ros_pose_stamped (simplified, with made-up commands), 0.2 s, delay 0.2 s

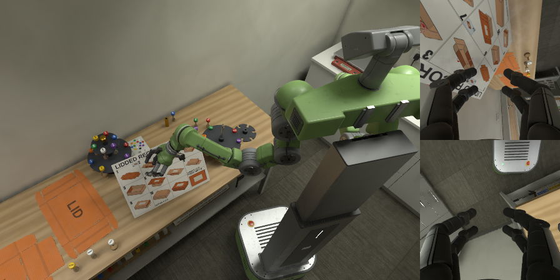R 373 -264 190, 0 0 -100, 0 100 0, 46, tips 18 -31 146, 18 31 147, -18 31 147, -18 -31 147. L 204 696 258, 3 63 -78, -100 6 0, 46, tips 18 31 146, 18 -31 146, -18 -30 146, -18 31 147. Base. Camera -495 647 1324, 59 -18 -79, -24 -97 4
right_pose: {position: {x: 0.3725, y: -0.2641, z: 0.1904}, orientation: {x: 0.000, y: -1.000, z: 0.000, w: 0.001}}
right_gripper: {position: 0.0456}
right_thumb: {thumb_x: 0.0184, thumb_y: -0.0306, thumb_z: 0.1463}
right_index: {index_x: 0.0184, index_y: 0.0310, index_z: 0.1465}
right_middle: {middle_x: -0.0184, middle_y: 0.0310, middle_z: 0.1465}
right_ring: {ring_x: -0.0184, ring_y: -0.0310, ring_z: 0.1465}
left_pose: {position: {x: 0.2042, y: 0.6964, z: 0.2583}, orientation: {x: -0.646, y: 0.686, z: 0.231, w: 0.242}}
left_gripper: {position: 0.0456}
left_thumb: {thumb_x: 0.0182, thumb_y: 0.0307, thumb_z: 0.1461}
left_index: {index_x: 0.0184, index_y: -0.0309, index_z: 0.1461}
left_middle: {middle_x: -0.0184, middle_y: -0.0300, middle_z: 0.1461}
left_ring: {ring_x: -0.0184, ring_y: 0.0307, ring_z: 0.1468}
base: {forward: 0.0000, left: 0.0000, turn_left: 0.000}

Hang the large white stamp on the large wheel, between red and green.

right_pose: {position: {x: 0.3726, y: -0.2645, z: 0.1904}, orientation: {x: 0.000, y: -1.000, z: 0.000, w: 0.000}}
right_gripper: {position: 0.0461}
right_thumb: {thumb_x: 0.0184, thumb_y: -0.0309, thumb_z: 0.1463}
right_index: {index_x: 0.0184, index_y: 0.0314, index_z: 0.1466}
right_middle: {middle_x: -0.0184, middle_y: 0.0314, middle_z: 0.1466}
right_ring: {ring_x: -0.0184, ring_y: -0.0314, ring_z: 0.1466}
left_pose: {position: {x: 0.1470, y: 0.7112, z: 0.1666}, orientation: {x: -0.666, y: 0.669, z: 0.234, w: 0.234}}
left_gripper: {position: 0.0461}
left_index: {index_x: 0.0184, index_y: -0.0310, index_z: 0.1461}
left_middle: {middle_x: -0.0184, middle_y: -0.0303, middle_z: 0.1462}
left_ring: {ring_x: -0.0184, ring_y: 0.0302, ring_z: 0.1460}
base: {forward: -0.0002, left: 0.0001, turn_left: 0.000}
